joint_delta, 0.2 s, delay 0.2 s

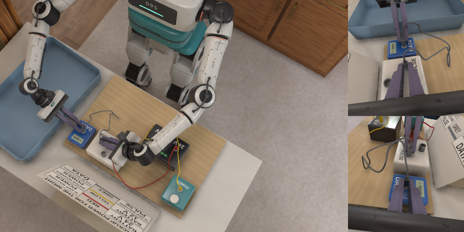R joints 68 30 -77 52 -52 63 -83, 605 -80 890, 6 81 -59, 100 -7 0, 11. L joints 71 17 -69 40 -65 75 -83, 613 40 909, -5 -74 -67, -100 7 -1, 11. Torso joints 381. Base. Camera 929 408 2467, -33 -10 -94, -46 89 6

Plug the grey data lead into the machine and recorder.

R499502500502498499500489 L500502501502502500500489
